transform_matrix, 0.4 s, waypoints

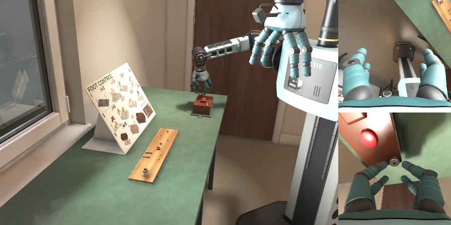R 140 -633 88, -25 -17 -95, 56 -83 0, 29, tips 18 -23 131, 19 22 131, -19 22 131, -19 -22 131. L 468 186 453, 0 0 -100, 0 -100 0, 112, tips 19 66 131, 19 -66 131, -19 -66 131, -19 66 131. Base. Camera 1004 686 617, -41 -82 -39, -90 44 2
right matrix: 0.789 0.559 -0.254 0.140 0.532 -0.829 -0.173 -0.633 -0.308 0.001 -0.951 0.088; gripper: 0.029; thumb: 0.018 -0.023 0.131; index: 0.019 0.022 0.131; middle: -0.019 0.022 0.131; ring: -0.019 -0.022 0.131
left matrix: 1.000 0.000 -0.002 0.468 0.000 -1.000 0.002 0.186 -0.002 -0.002 -1.000 0.453; gripper: 0.112; thumb: 0.019 0.066 0.131; index: 0.019 -0.066 0.131; middle: -0.019 -0.066 0.131; ring: -0.019 0.066 0.131
base: 0.000 0.000 0.000

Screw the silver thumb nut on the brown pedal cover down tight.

right matrix: 0.523 0.835 -0.173 0.144 0.794 -0.550 -0.258 -0.638 -0.310 -0.003 -0.951 0.082; ring: -0.019 -0.021 0.130
left matrix: 1.000 0.000 -0.003 0.468 0.000 -1.000 0.001 0.186 -0.003 -0.001 -1.000 0.453
